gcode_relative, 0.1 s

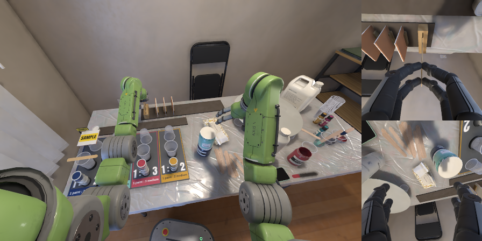R 553 -170 303, 34 2 -94, 0 100 2, 126, tips 18 -74 147, 18 74 147, -18 74 147, -18 -74 147. L 762 358 202, 59 18 -79, -29 96 0, 0, tips 18 6 146, 18 -7 146, -18 -7 146, -18 7 146. Base. Camera 112 12 776, 65 9 -75, 14 -99 0

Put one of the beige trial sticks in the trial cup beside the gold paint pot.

T2 G91 G1 X-1.4 Y-0.8 Z5.0 A-0.5 B0.0 C0.5 S0.0
